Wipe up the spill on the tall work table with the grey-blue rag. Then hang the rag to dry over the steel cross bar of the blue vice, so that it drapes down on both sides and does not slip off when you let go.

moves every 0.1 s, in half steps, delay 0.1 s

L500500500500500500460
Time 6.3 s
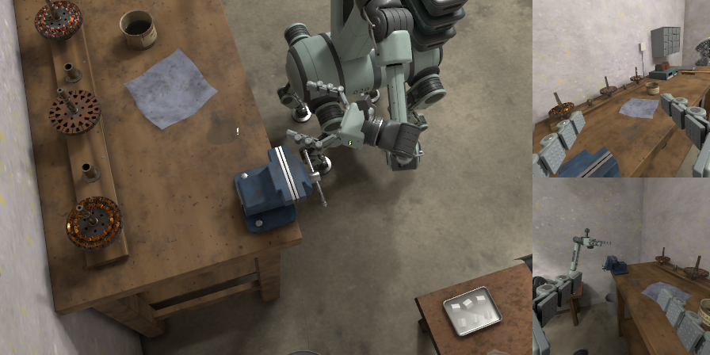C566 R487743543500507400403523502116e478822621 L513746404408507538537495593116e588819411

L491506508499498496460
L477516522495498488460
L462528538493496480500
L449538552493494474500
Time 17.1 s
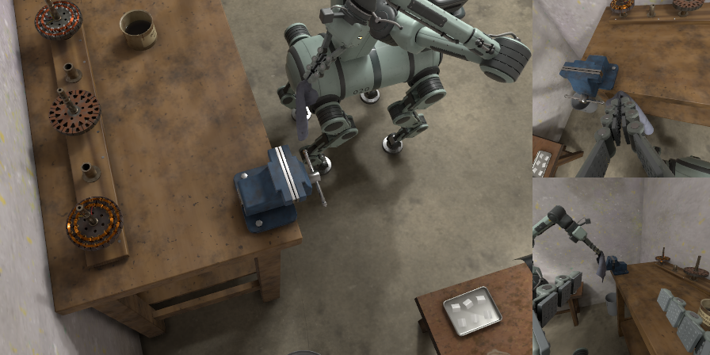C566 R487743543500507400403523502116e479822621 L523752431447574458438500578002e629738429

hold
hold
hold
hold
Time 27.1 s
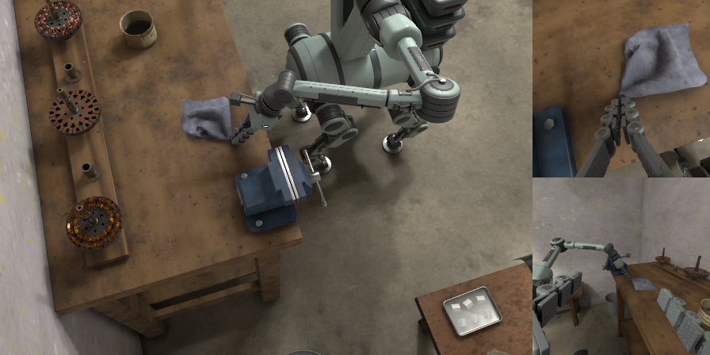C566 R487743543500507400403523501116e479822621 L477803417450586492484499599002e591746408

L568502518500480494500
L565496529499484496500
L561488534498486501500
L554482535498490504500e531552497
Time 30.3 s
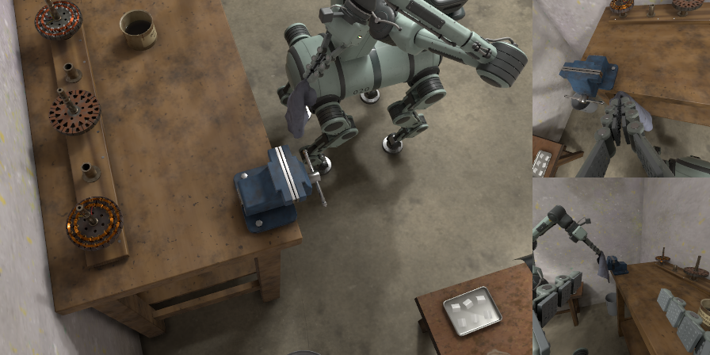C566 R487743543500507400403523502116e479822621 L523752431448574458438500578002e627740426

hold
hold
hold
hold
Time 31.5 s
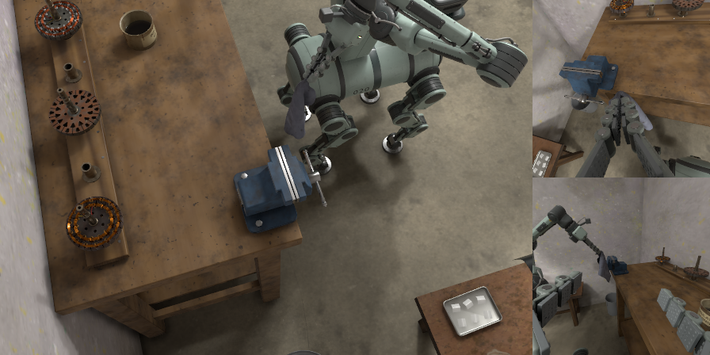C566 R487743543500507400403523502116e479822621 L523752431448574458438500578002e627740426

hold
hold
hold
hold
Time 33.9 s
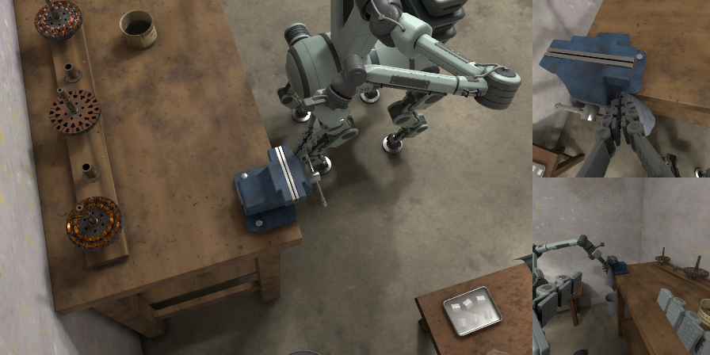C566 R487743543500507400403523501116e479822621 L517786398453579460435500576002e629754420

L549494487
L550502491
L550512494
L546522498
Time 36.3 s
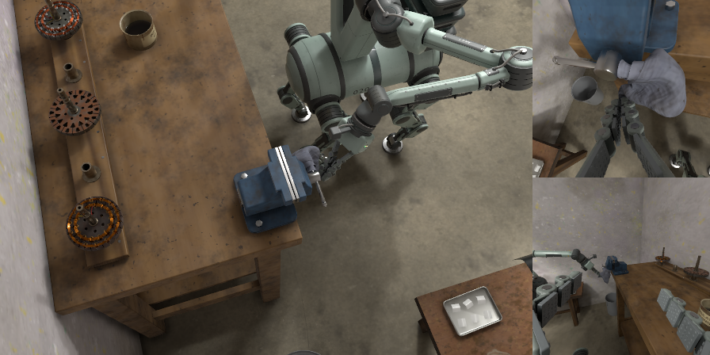C566 R487743543500507400403523502116e479822621 L533808393453579460435500576002e645755435

hold
hold
hold
hold
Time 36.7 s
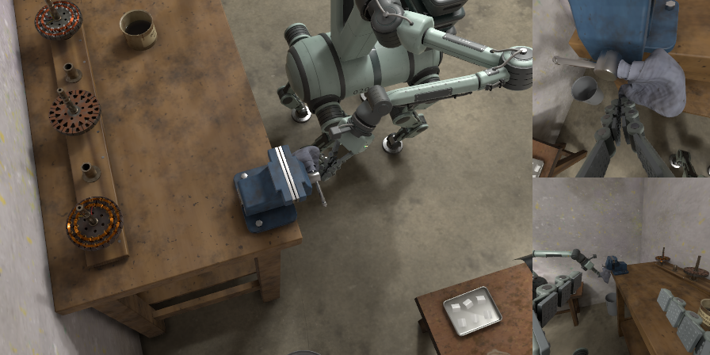C566 R487743543500507400403523502116e479822621 L533808393453579460435500576002e645755435

hold
hold
hold
hold
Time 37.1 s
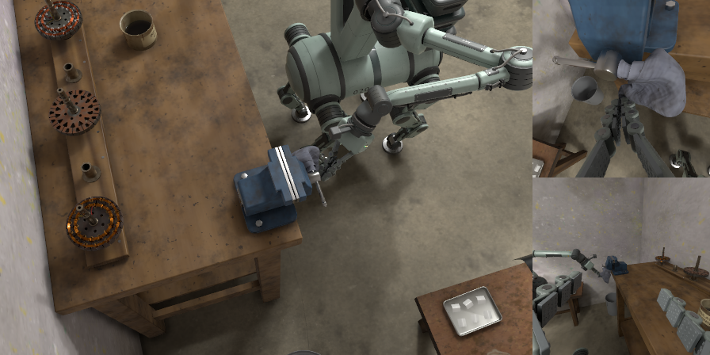C566 R487743543500507400403523502116e479822621 L533808393453579460435500576002e645755435

hold
hold
hold
hold
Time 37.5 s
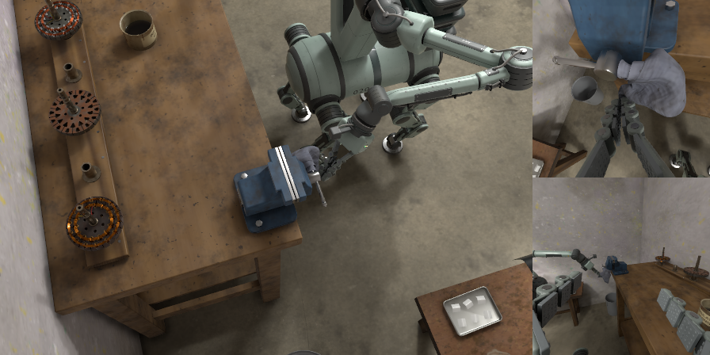C566 R487743543500507400403523502116e479822621 L533808393453579460435500576002e645755435

hold
hold
hold
hold
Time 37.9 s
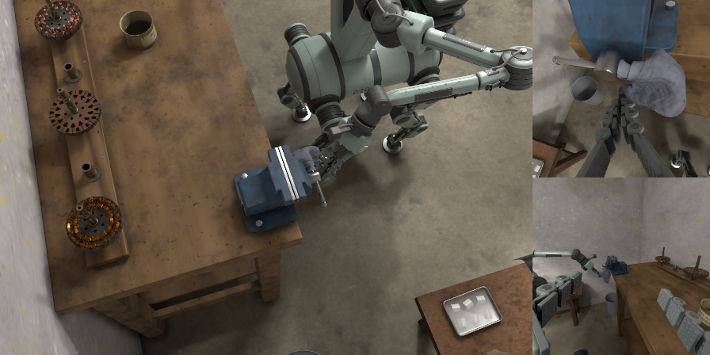C566 R487743543500507400403523502116e479822621 L533808393453579460435500576002e645755435

hold
hold
hold
hold
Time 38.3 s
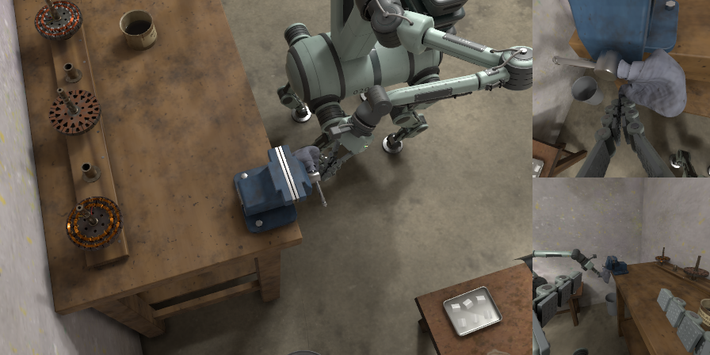C566 R487743543500507400403523502116e479822621 L533808393453579460435500576002e645755435

hold
hold
hold
L495504507
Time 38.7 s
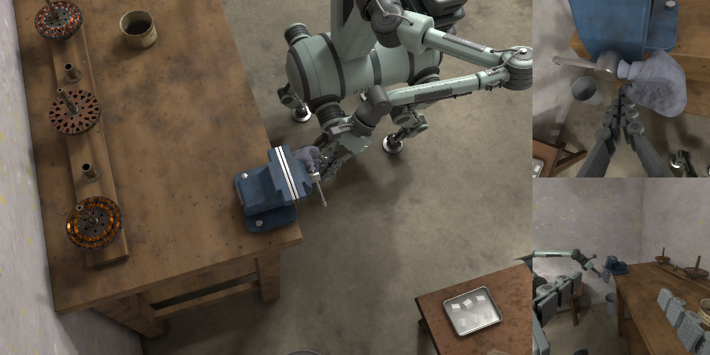C566 R487743543500507400403523502116e479822621 L533808393453579460435500576002e645755435

L492506512
L490508516
L492508518
L492508518
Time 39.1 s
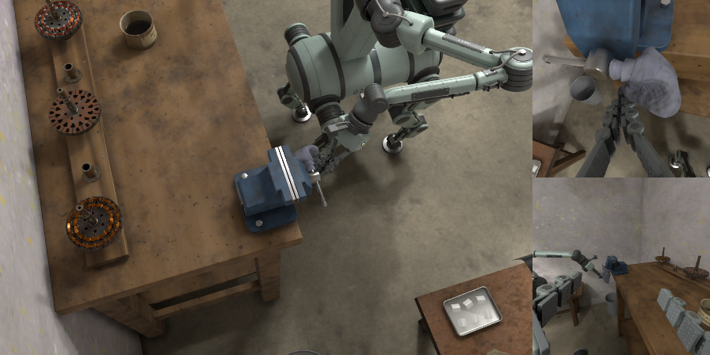C566 R487743543500507400403523502116e479822621 L531809395453579460435500576002e644755434

L492506515
hold
hold
L500500500
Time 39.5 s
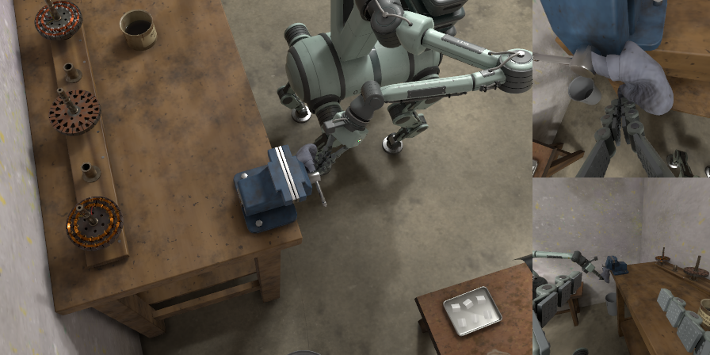C566 R487743543500507400403523502116e479822621 L530811398453579460435500576002e643755433

hold
hold
hold
hold
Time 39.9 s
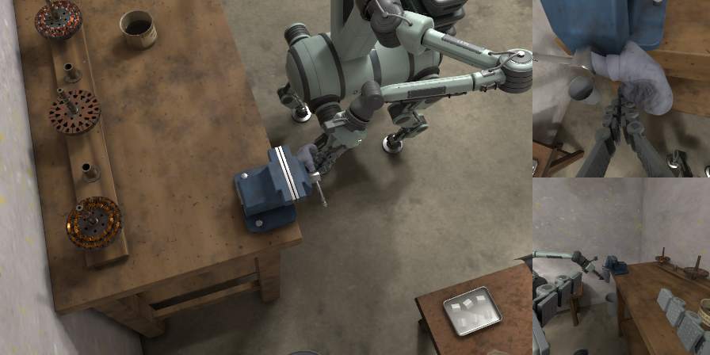C566 R487743543500507400403523502116e479822621 L530811398453579460435500576002e643755433

L500500500500500500524
hold
hold
hold
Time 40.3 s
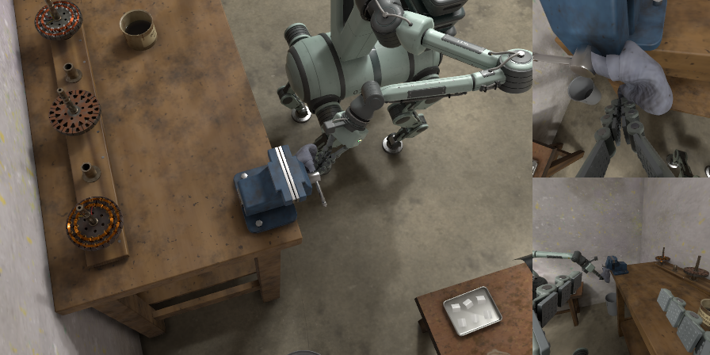C566 R487743543500507400403523502116e479822621 L530811398453579460435500576002e643755433

hold
hold
hold
hold
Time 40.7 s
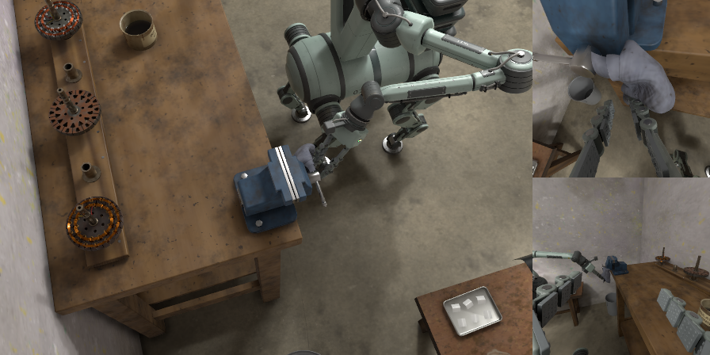C566 R487743543500507400403523502116e479822621 L530811398453579460435500576026e643755433

hold
hold
L503500500
L515502508
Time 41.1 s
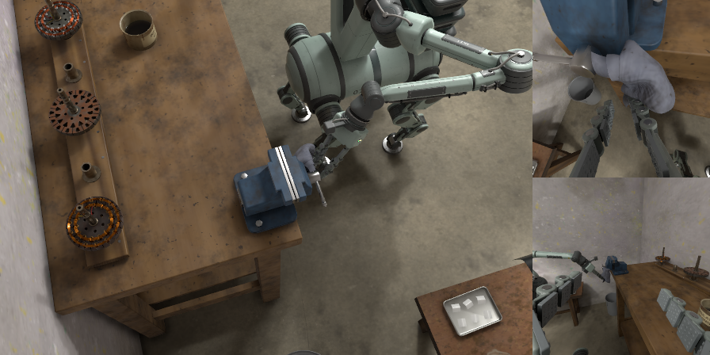C566 R487743543500507400403523502116e479822621 L530811398453579460435500576026e643755433

L530502516
L541500523
L544500526
L541488523e536506554
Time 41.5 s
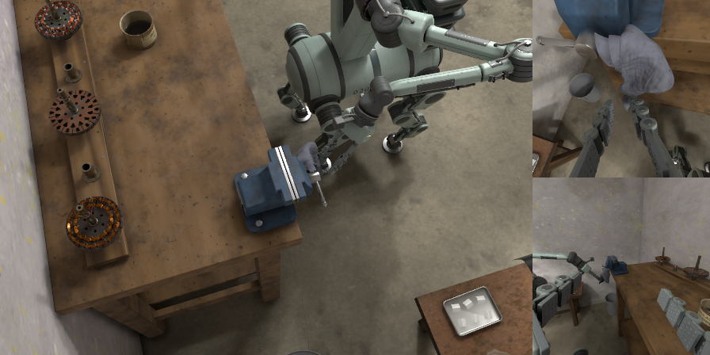C566 R487743543500507400403523501116e479822621 L537811402453579460435500576026e648754440

L540472518502500499540e534524545
L537446518502500499540e533556529
L534422518500500500540e522578507
L533410517500500500540e504580483
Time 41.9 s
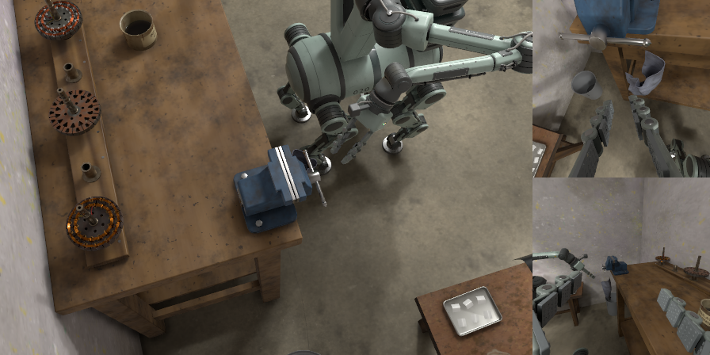C566 R487743543500507400403523501116e478822621 L546802407453579460435500576032e656761450

L530408514502500499540e490570461
L523426512502500499540e479556452
L518446508500500500535e476534460
L510470505e485516476
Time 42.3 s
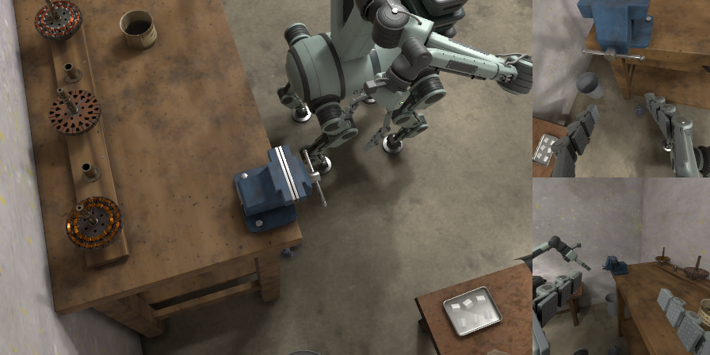C566 R487743543500507400403523501116e479822621 L552784410453579460435500576085e655776444

hold
hold
hold
hold
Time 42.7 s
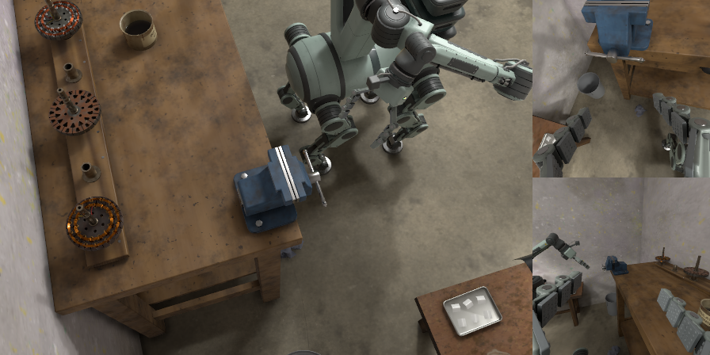C566 R487743543500507400403523502116e479822621 L553782410453579460435500576099e654778441

R500504500e499504498 L500504500e499504498
R500514500e499514498 L500512500e499512498
R500524500e499524498 L500524500e499522498
R500532500e499532498 L499532498e499532498
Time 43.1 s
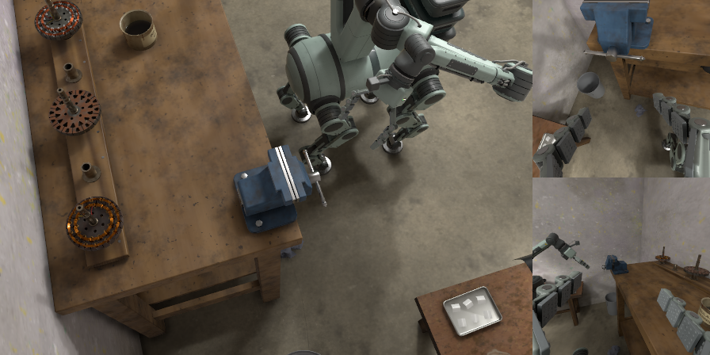C566 R487745543500507400403523502116e479823621 L553784410453579460435500576099e654780441

R500542500e503542500 L500542500e500538500
R500550500e507550502 L500550500e504542505
R500548500e506548500 L502548499e503542503
R500542500e502542499 L502542499e500540500
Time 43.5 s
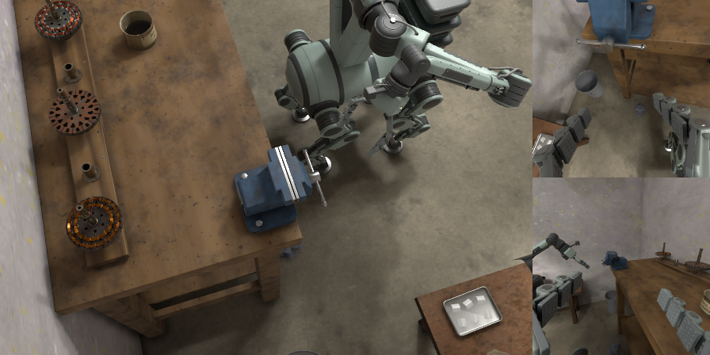C566 R487755543500507400403523502116e479833621 L552794410453579460435500576099e654788442

R500538500e500538500 L500540500e499538498
R500536500e498536501 L498536501e499536498
R500538500e498538501 L500538500e499536498
R500542500e500542500 L500540500e500540500
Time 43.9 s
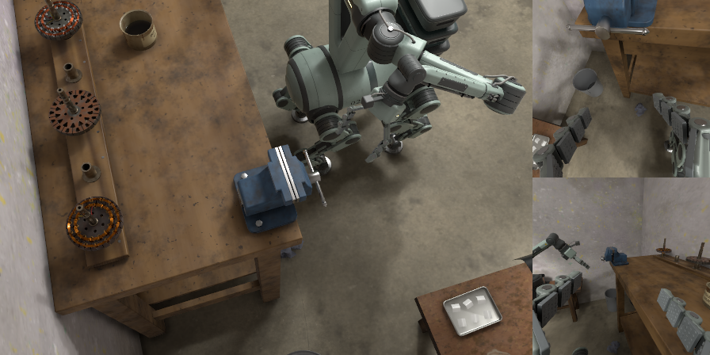C566 R487764543500507400403523502116e480842621 L552803410453579460435500576099e654797442

R500540500e499540498 L500540500e499540498
R500540500e500540500 L500540500e499540498
R500538500e498538501 L500538500e499538498
R500540500e498540501 L500540500e500540500
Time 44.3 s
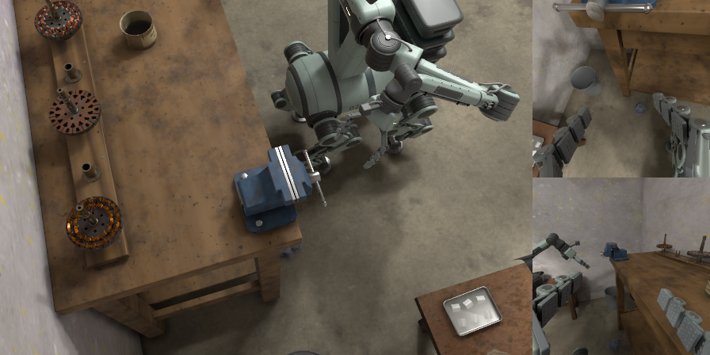C566 R487773543500507400403523502116e480851621 L552812410453579460435500576099e654806442

R500542500e499540498 L500542500e499540498
R500542500e499540498 L500542500e499542498
R500542500e500542500 L501542502e499542498
R500542500e501542502 L501544502e500542500
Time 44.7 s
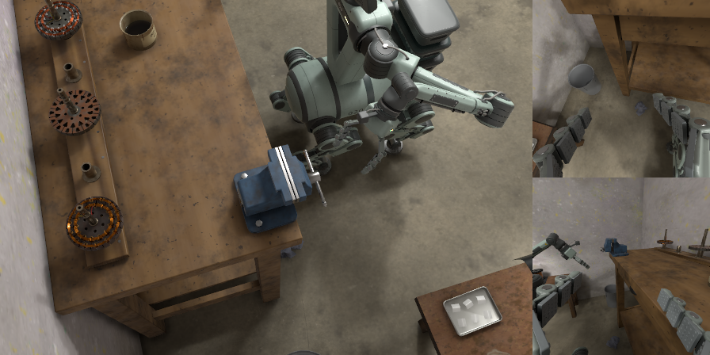C566 R487782543500507400403523502116e480860621 L552821410453579460435500576099e654815442

R500538500e500538500 L500540500e499538498
R500536500e500536500 L500536500e499536498
R500536500e498536501 L500534500e499534498
R500538500e497538500 L500536500e499536498
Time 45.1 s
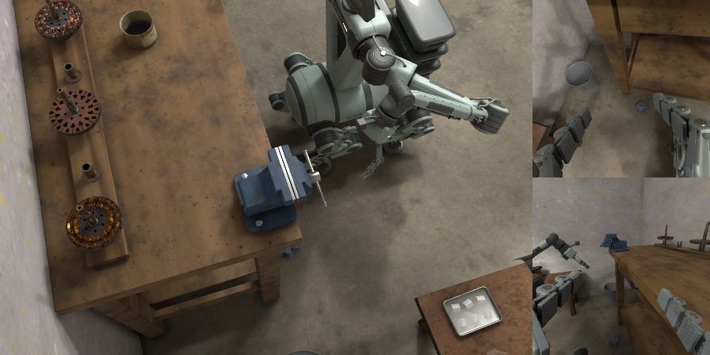C566 R487791543500507400403523502116e480869621 L553830410453579460435500576099e654824442

R500536500e494534500 L502536499e496538495
R500526500e492526499 L500528500e496534493
R500516500e494516500 L500518500e496520495
hold
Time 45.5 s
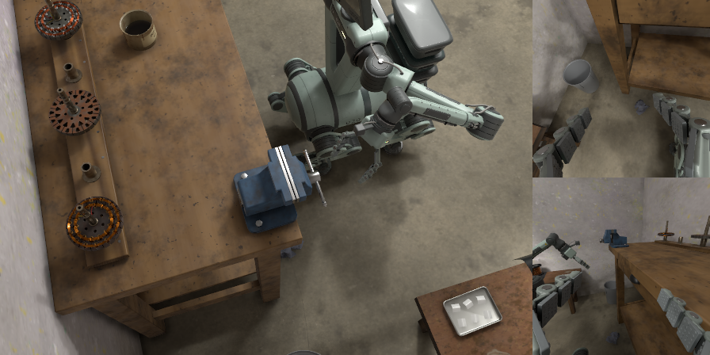C566 R487798543500507400403523501116e478876621 L552836410453579460435500576099e654832441

R500502500
hold
hold
hold
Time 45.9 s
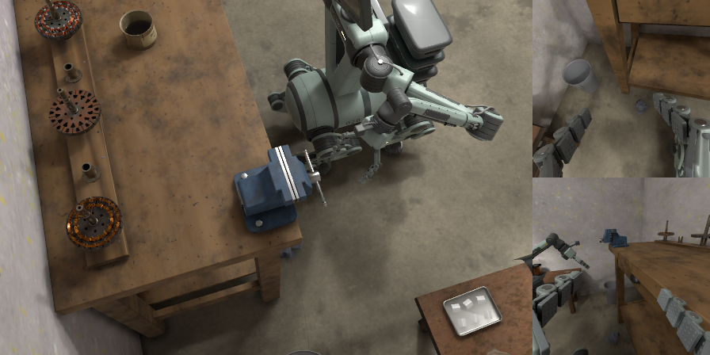C566 R487798543500507400403523502116e478877621 L553837410453579460435500576099e654833441

L495518491500502500480
L489538478500506500500
L484560466500512500500
L480574459500514500500
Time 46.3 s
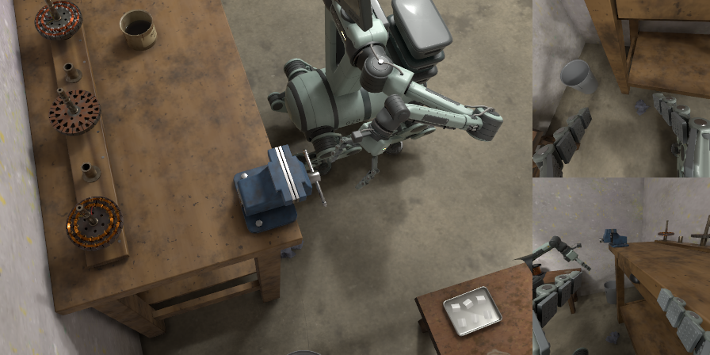C566 R487798543500507400403523502116e478877621 L551842407452579462438500578098e654835442

L478584456500514500500
L479588457500514500475e498520501
L483592465499516498500e497522500
L485594473500518497500
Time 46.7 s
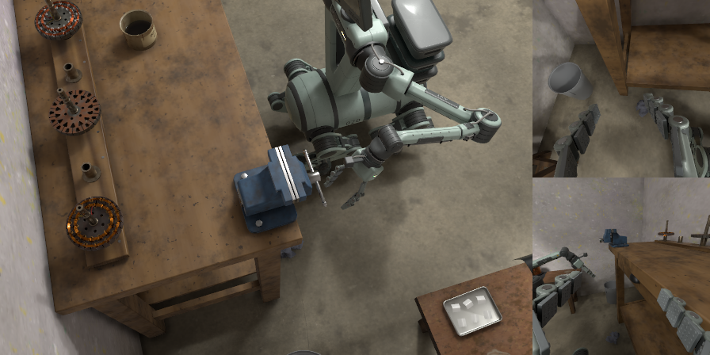C566 R487798543500507400403523502116e478877621 L546861397448579468447499585069e655839443

L488596484502518496500
L491600492502518493500e493506492
L492598497502518493500e494504490
L493592498502516493500e490504485
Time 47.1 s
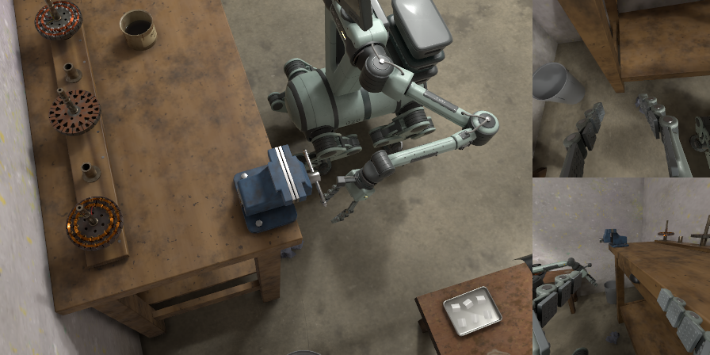C566 R487798543500507400403523502116e479877621 L543883394447582477460500592060e654841442

L497572500502512493500
L498548501502510496500
L500524500
L500508500
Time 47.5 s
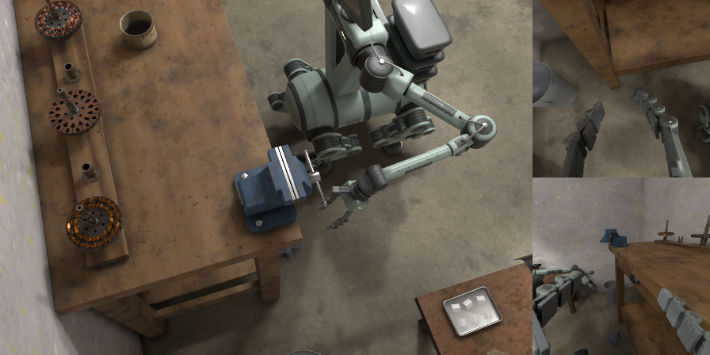C566 R487798543500507400403523502116e478877621 L543897394448584483468500595060e652841439

hold
hold
Le497486497
Le498460494
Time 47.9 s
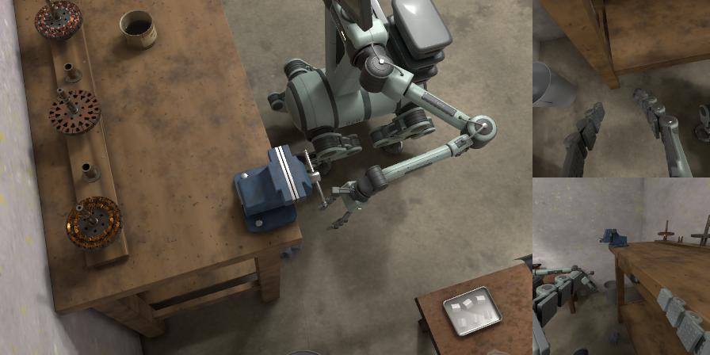C566 R487798543500507400403523502116e478877621 L543897394448584483468500595060e652841439

Re501500502 Le496440493
Le493434492
Le492436494
Le485438492
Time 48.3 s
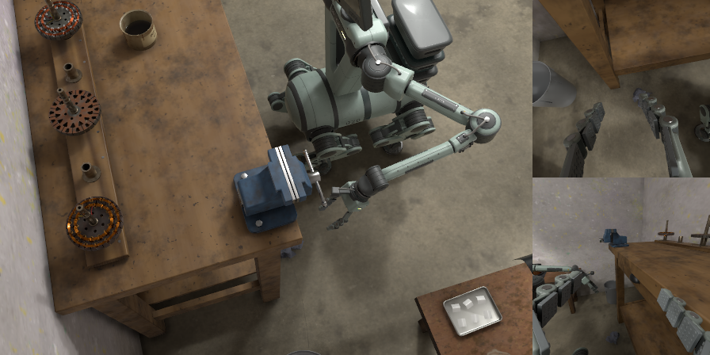C566 R487798543500507400403523502116e479877621 L543897394448584483468500595060e651830438

Le483438493
Le482440494
Le479442494
Le476442494
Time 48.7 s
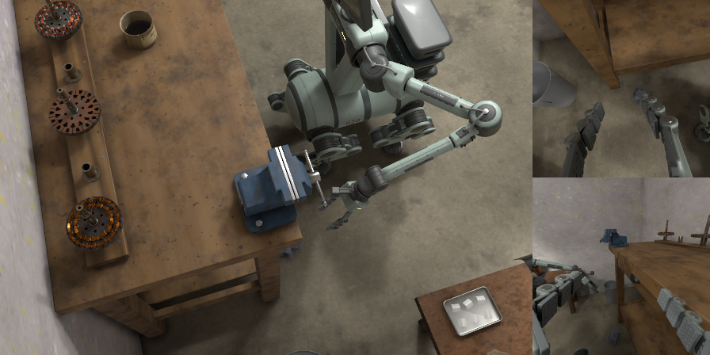C566 R487798543500507400403523502116e478877621 L543897394448584483468500595060e648816436

Le475444495
Le472446495
Le469448495
Le468450496
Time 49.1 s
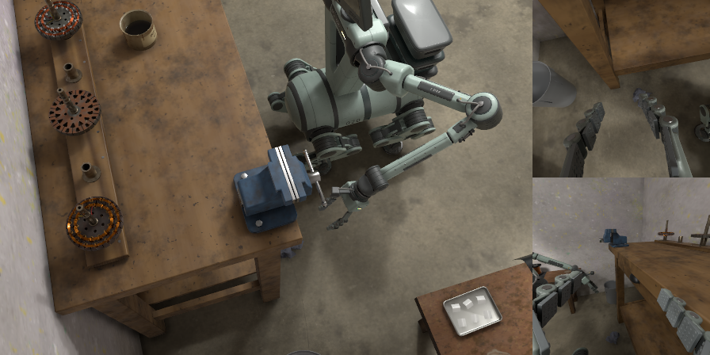C566 R487798543500507400403523502116e479877621 L543897394448584483468500595060e642804435

Le466454498
Le468458496
Le469462498
Le469464498
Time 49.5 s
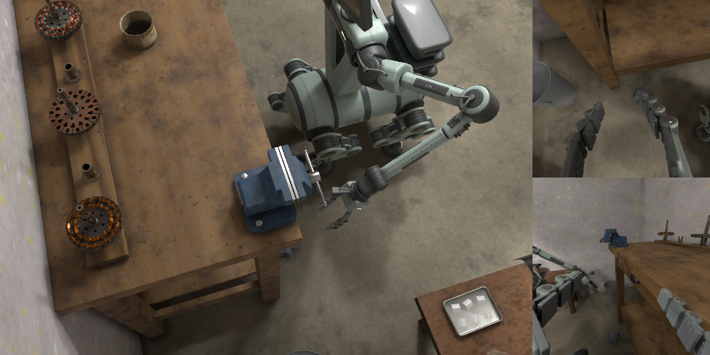C566 R487798543500507400403523502116e478877621 L543897394448584483468500595060e635793434

Le472470498
L498504501500500500482e473476497
L498522504e468486485
L498544507
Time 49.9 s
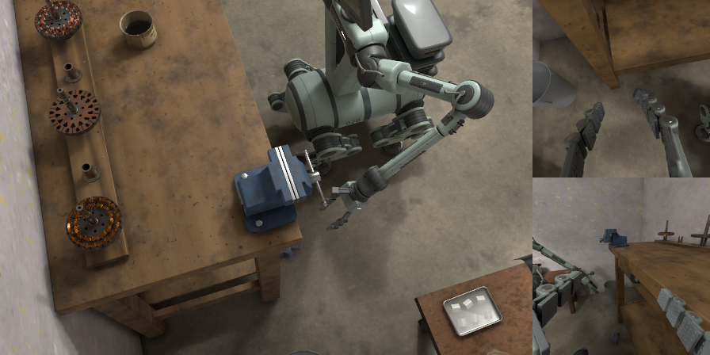C566 R487798543500507400403523502116e478877621 L542898394448584483468500595060e628787433

L497568508
L495586510500500497500
L495596512e385520431
L496602514e406548434
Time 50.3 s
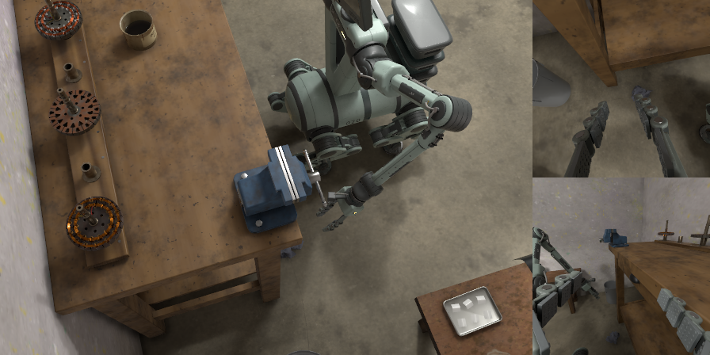C566 R487798543500507400403523502116e479877621 L541914396449585483469500595041e612786423

L496602514502500499500
L497600515500500497500
L495600515
L496600517500500497500
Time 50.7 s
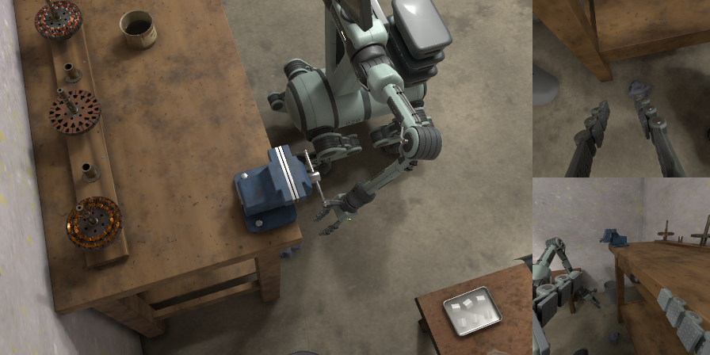C566 R487798543500507400403523502116e478877621 L540937399450585483469500595042e596800409

L494600518
L492598518
L490600519
L491598521502500499500
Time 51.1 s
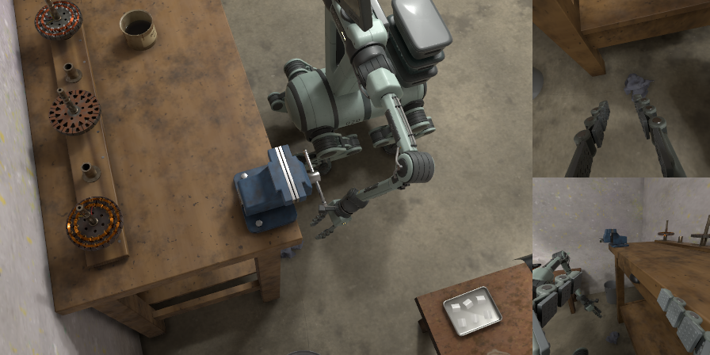C566 R487798543500507400403523502116e478877621 L539959403451586484469500595042e596824403

L491598521
L490598519499500498500
L489598520
L488596523
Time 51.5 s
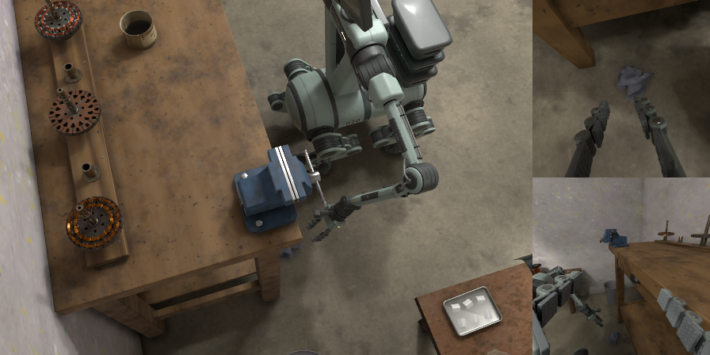C566 R487798543500507400403523501116e478877621 L537982407452586484468500595042e607852407

L488596523
L490592522502500499500
L492574518
L495550512
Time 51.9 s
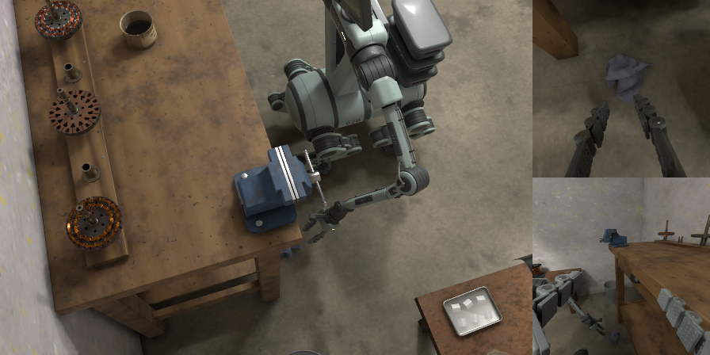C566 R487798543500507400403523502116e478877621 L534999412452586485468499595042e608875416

L498526507
hold
hold
hold
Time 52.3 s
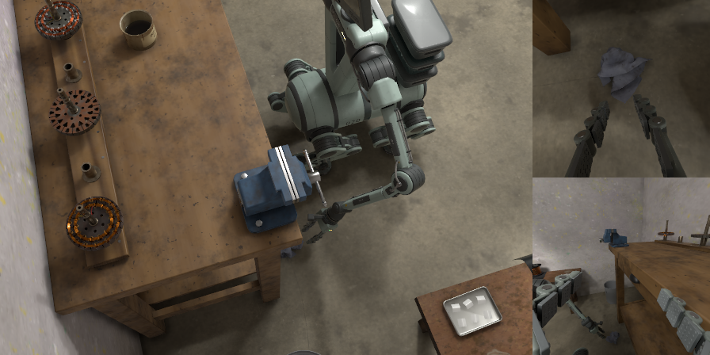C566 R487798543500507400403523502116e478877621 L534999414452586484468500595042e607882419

hold
L492514497500496500496
L482530494500490500500
L478540496500486500500
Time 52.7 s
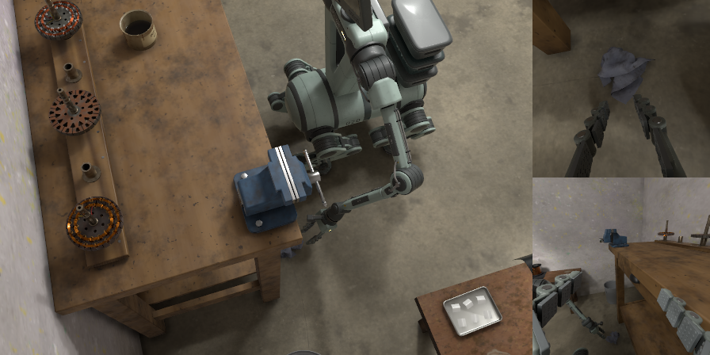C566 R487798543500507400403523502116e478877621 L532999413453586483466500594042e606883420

L476540494499484498500
L476540494499484498500
L478538496500484500500
L486532496500490500500
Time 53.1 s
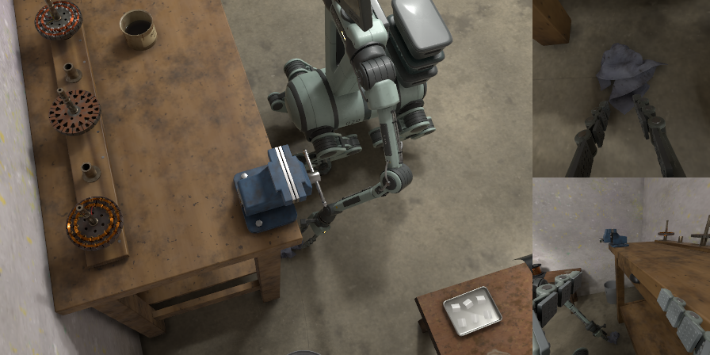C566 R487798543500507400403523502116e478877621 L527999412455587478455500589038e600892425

L493524498500496500500
L497522500
L498520501
L502520499
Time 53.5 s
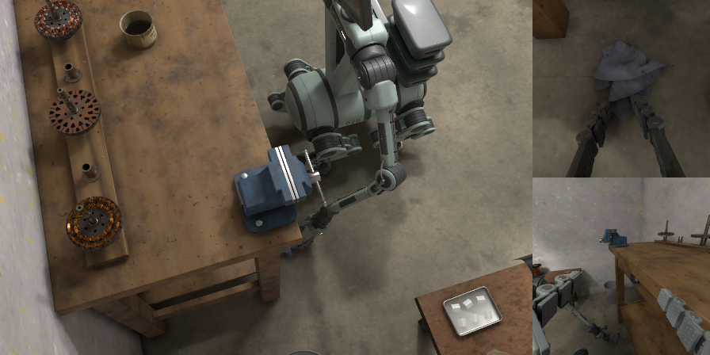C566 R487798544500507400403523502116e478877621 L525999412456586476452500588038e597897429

hold
hold
L502512499
L503506500499500498490
